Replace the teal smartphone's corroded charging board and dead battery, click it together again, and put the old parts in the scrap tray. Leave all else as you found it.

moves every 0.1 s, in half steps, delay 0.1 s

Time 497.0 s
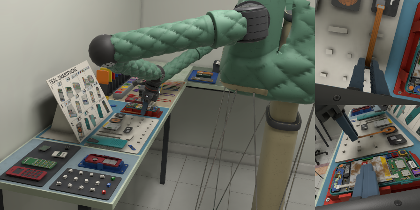C520 R495670733479533408402500522000e600596848 L493672694476597505523500597012e462570584

R506496529502500499535 L459504393e525474393
R505504524 L459506395e530474395
R501512512 L457506396e533470399
R501514504 L459504393e538470402
R502512499 L461504393e544474400
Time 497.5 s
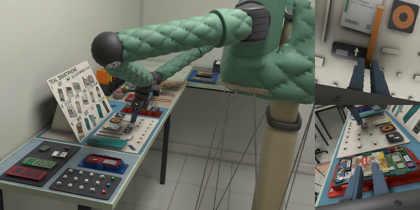C520 R496670738479534408402500522028e602594849 L482673667476597506523500597012e469563555

R503510497 L462506398e545478410
R504510499 L465510408e542484428
L473514429e531490449
L481518449e520494467
L488520474
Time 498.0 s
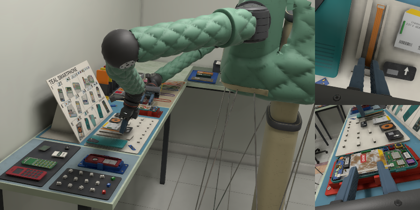C520 R496672738479533408402500522035e602595849 L473676643476597506523500597012e481557532

L496516493
L502508499
L502502501500500500518
hold
hold
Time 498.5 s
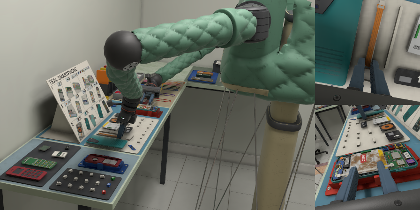C520 R496672738479533408402500522035e603596848 L471679640476597505523500597012e482558530

hold
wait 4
R502508501
L502498501
hold
L502498499
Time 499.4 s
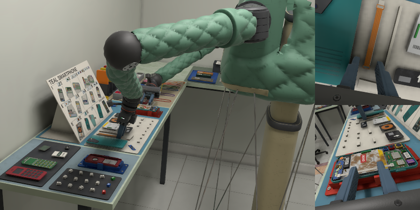C520 R496672738479533408402500522035e603596848 L471679640476597506523500597030e482559530

hold
L502496499
L502490499
L502482501
L508478514
L516478533499500498483
L524482555499500496500e466504554
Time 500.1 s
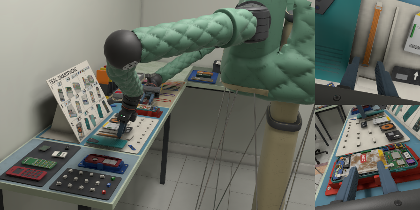C520 R496672738479533408402500522035e602596848 L472676641477597506523500597030e482558530

L532486574499500496500e455506574
L538490589499500496500e450514587
L543492598498500494500e450520600
L544492602498500494500e453524605
L543492598498500494500e459522603
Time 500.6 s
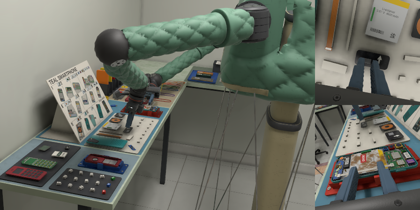C520 R496672738479533408402500522035e602596848 L480673661480598504523500597013e471560549

L543492598500500494500e465524604
L545494599500500494500e470526604
L542492596501500496500e476524605
L545492599498500494500e478522611
L545492599498500494500e484522609
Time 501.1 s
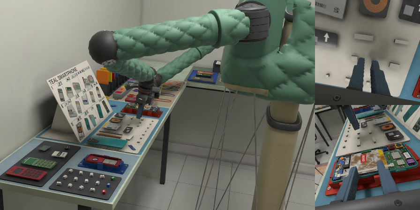C520 R496672738479533408402500522035e602596848 L491672687485599503522500597013e463566576

L543492598500500494500e491524605
L543492598501500496500e495524604
L542492596499502496500e497520605
L542492596498502494500e503522605
L541494592500500494500e507522596
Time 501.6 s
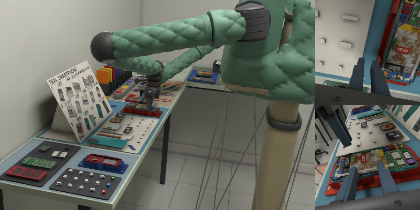C520 R496672738479533408402500522035e602596848 L502671713490599502523500597013e460572604

L534498575e511522580
L528500561501500498500e511518566
L520502540
L512506521499500498500
L504504507
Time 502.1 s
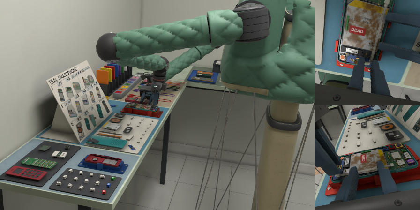C520 R496672738480533408402500522035e602596848 L510671733494600501523500597013e462577625

hold
hold
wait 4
L501498496
hold
hold
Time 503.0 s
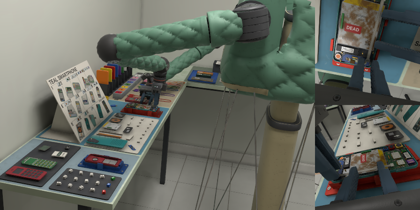C520 R496672738479533408402500522035e602596848 L511672733494600501523500597013e463577625

hold
L502502499
L502508499
L502512499
L501510498
L501506498
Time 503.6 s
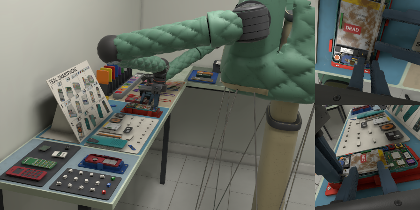C520 R496672738479533408402500522035e602596848 L511674733494600501523500597013e463578625

L501502498
hold
L501500498500500500494
hold
hold
hold
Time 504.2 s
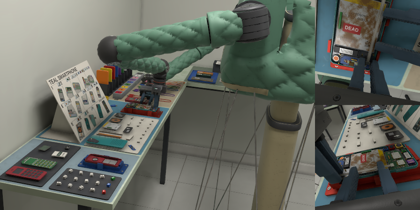C520 R496672738479533408402500522035e602596848 L511674733494600501523500597007e463579625

L501500498
L501498498
L501496498500500500497
L501494498
hold
L502492499
hold
L501490498
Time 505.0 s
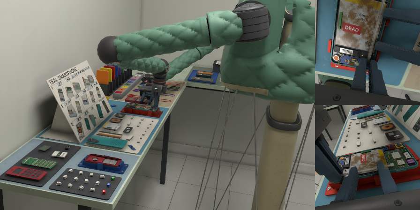C520 R496672738479533408402500522035e602596848 L511674733495600501523500597007e463579625

L501492498
L501492498
L501492498
L501492498
hold
